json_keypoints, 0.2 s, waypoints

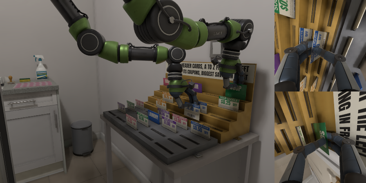R 749 -198 168, 59 14 -80, 81 -10 58, 0, tips 0 6 135, 12 18 146, -12 18 146. L 615 -91 75, 53 -15 -84, -85 -9 -52, 0, tips 0 -8 136, 12 -21 146, -12 -21 146. Base. Camera 23 -637 305, 50 84 -20, 86 -51 -1
{"right": {"points": [677.9, -215.7, 263.2, 740.4, -197.5, 161.9, 756.6, -199.4, 173.5], "thumb": [0.0, 6.1, 135.4], "index": [11.5, 17.9, 145.9], "middle": [-11.5, 17.5, 146.5]}, "left": {"points": [551.2, -73.6, 175.5, 606.1, -92.2, 70.0, 623.1, -90.4, 80.4], "thumb": [0.0, -8.4, 135.7], "index": [11.5, -21.0, 146.4], "middle": [-11.5, -20.8, 146.4]}, "base": [0.0, 0.0, 0.000]}

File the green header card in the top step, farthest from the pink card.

{"right": {"points": [679.9, -217.2, 261.3, 741.9, -198.5, 159.8, 758.6, -200.4, 171.7], "thumb": [0.0, 8.1, 134.3], "index": [11.5, 14.9, 144.8], "middle": [-11.5, 14.3, 145.3]}, "left": {"points": [550.9, -74.1, 167.4, 606.1, -92.2, 61.9, 623.1, -90.4, 72.4], "thumb": [0.0, -9.0, 135.4], "index": [11.5, -19.2, 145.9], "middle": [-11.5, -18.8, 145.9]}, "base": [0.6, 0.4, 0.000]}
